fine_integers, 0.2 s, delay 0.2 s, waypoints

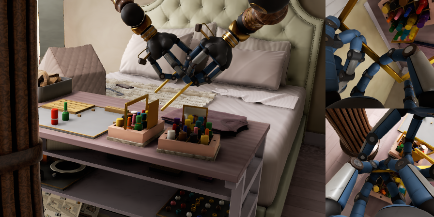R 537 -208 293, -44 51 -74, 90 18 -41, 7, tips 0 -12 177, 11 -2 176, -3 14 177, -14 3 177. L 586 -155 296, 46 -54 -71, -46 54 -71, 7, tips 0 13 162, 116 0 176, 0 -14 162, -121 0 176. Base. Camera -594 -1002 553, 76 60 -26, 63 -77 6
53727,-20768,29270,-16470,-17501,-1034,662,0,-1233,17746,1105,-205,17618,-264,1389,17727,-1369,322,17722,58615,-15453,29588,-9237,25179,-10477,737,0,1313,16219,11591,-38,17630,-39,-1384,16240,-12079,-48,17556,0,0,0

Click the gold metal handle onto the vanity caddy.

53847,-20846,29290,-16453,-17512,-1068,0,0,1597,15690,-2295,295,14818,88,-2520,14530,2532,-378,14522,58488,-15298,29788,-9166,25225,-10486,1159,0,1586,16254,11640,7,17630,-57,-1657,16285,-12136,-46,17521,-17,-34,1
